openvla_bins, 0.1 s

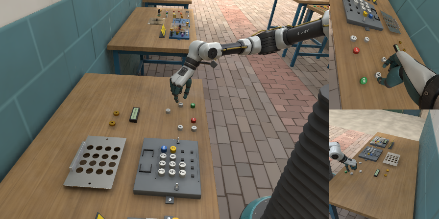R 73 -52 1048, -2 82 57, -76 36 -55, 20, tips 15 22 125, 15 72 126, 7 43 74, -10 40 66, -22 39 60. Base. Camera 608, 2 -82 -58

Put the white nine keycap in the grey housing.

128 130 130 128 128 128 53 128 128 128 128 128 128 128 128 128 128 128 128 128 128 128 128 128 128
